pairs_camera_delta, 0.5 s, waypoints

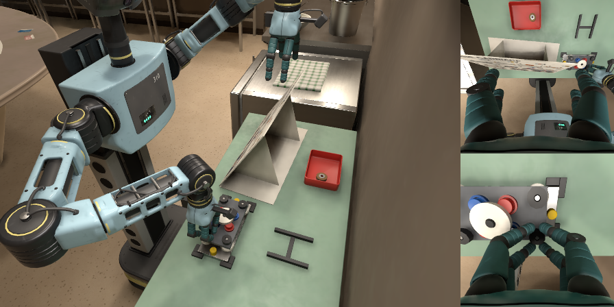R -65 209 774, 5 75 66, -35 63 -69, 5, tips 18 -11 131, 19 10 131, -19 10 131, -19 -10 131. L 135 -228 738, 5 74 67, -37 63 -68, 112, tips 19 66 131, 19 -66 131, -19 -66 131, -19 66 131. Base. Camera 729, -5 -74 -67

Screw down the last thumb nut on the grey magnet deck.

R: position x=+0 y=+0 z=+0 rotation rx=-3.6 ry=-58.8 rz=-52.5 grip=+2 thumb thumb_x=+0 thumb_y=-1 thumb_z=+0 index index_x=+0 index_y=+1 index_z=+0 middle middle_x=+0 middle_y=+1 middle_z=+0 ring ring_x=+0 ring_y=-2 ring_z=+0 | L: position x=+0 y=+0 z=+0 rotation rx=+0.0 ry=+0.0 rz=+0.0
